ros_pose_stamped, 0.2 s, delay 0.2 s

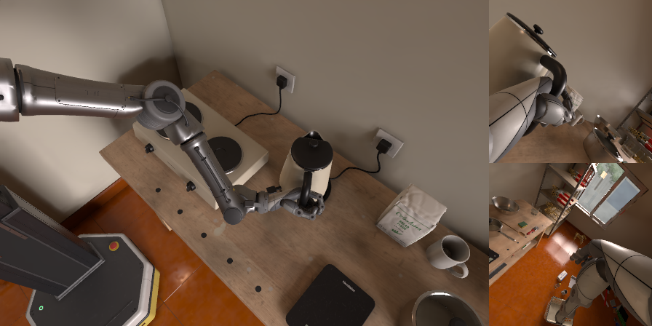R 674 57 1480, 0 0 -100, 100 0 0, 104, tips 9 -10 133, 25 112 135, 7 113 135, -11 113 131. L 646 686 978, 99 2 -13, -1 -97 -23, 0, tips 24 -66 104, 25 -64 117, 6 -44 68, -11 -41 64. Camera 723 327 1790, -37 37 -85, 73 69 -1
right_pose: {position: {x: 0.6738, y: 0.0572, z: 1.4804}, orientation: {x: 0.707, y: 0.707, z: -0.002, w: 0.000}}
right_gripper: {position: 0.1037}
right_thumb: {thumb_x: 0.0088, thumb_y: -0.0099, thumb_z: 0.1331}
right_index: {index_x: 0.0249, index_y: 0.1122, index_z: 0.1349}
right_middle: {middle_x: 0.0065, middle_y: 0.1127, middle_z: 0.1353}
right_ring: {ring_x: -0.0114, ring_y: 0.1131, ring_z: 0.1313}
left_pose: {position: {x: 0.6461, y: 0.6863, z: 0.9779}, orientation: {x: -0.748, y: 0.079, z: -0.654, w: 0.082}}
left_gripper: {position: 0.0000}
left_thumb: {thumb_x: 0.0239, thumb_y: -0.0659, thumb_z: 0.1038}
left_index: {index_x: 0.0248, index_y: -0.0645, index_z: 0.1170}
left_middle: {middle_x: 0.0058, middle_y: -0.0440, middle_z: 0.0684}
left_ring: {ring_x: -0.0111, ring_y: -0.0407, ring_z: 0.0642}

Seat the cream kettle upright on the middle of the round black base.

right_pose: {position: {x: 0.6728, y: 0.0561, z: 1.4810}, orientation: {x: 0.707, y: 0.707, z: -0.001, w: 0.000}}
left_pose: {position: {x: 0.6590, y: 0.7280, z: 0.9623}, orientation: {x: -0.767, y: 0.064, z: -0.625, w: 0.130}}
left_thumb: {thumb_x: 0.0238, thumb_y: -0.0654, thumb_z: 0.1076}
left_index: {index_x: 0.0228, index_y: -0.0540, index_z: 0.0598}
left_middle: {middle_x: 0.0059, middle_y: -0.0446, middle_z: 0.0665}
left_ring: {ring_x: -0.0111, ring_y: -0.0487, ring_z: 0.0602}
